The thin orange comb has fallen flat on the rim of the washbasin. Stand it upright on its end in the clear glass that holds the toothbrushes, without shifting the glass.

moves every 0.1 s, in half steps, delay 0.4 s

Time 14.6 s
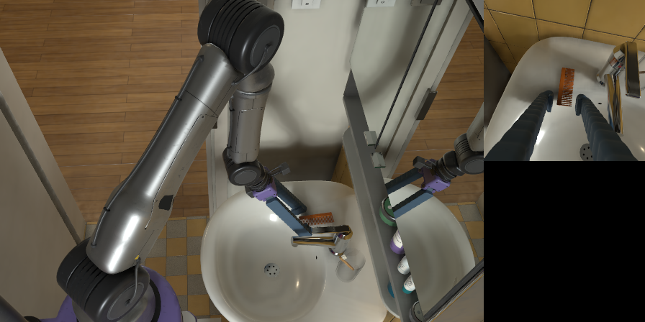C555 R560844439549587510519500402036e506645424

R500496500
R501482497500502500500
R502466499503506498500
R506458501511518495500
R516456502520532490500
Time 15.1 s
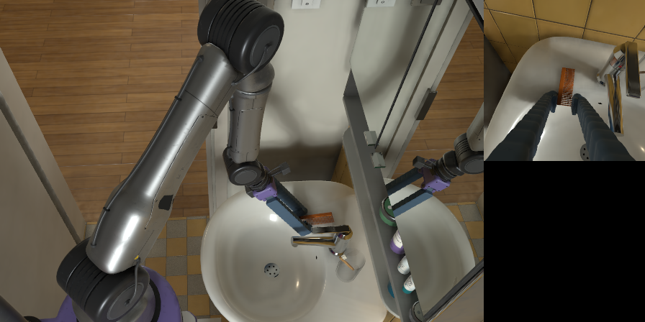C555 R560844439548587510519501402036e506644424

R526452507526542485500
R533450507531548485500
R543450508534548483500
R552452509535548480500
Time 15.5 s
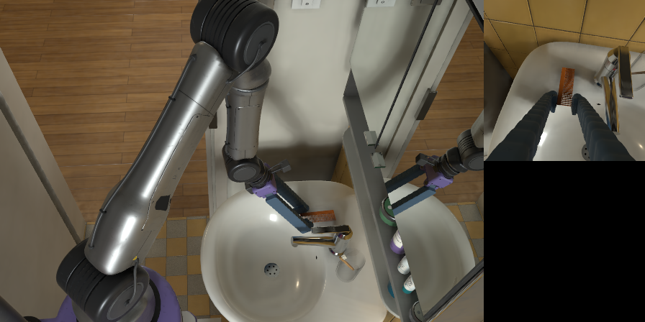C555 R562837439551585510509506401036e501639421

R552456509536548479500
R549458506538546478500
R547460503538544478500
R543460500538544475500
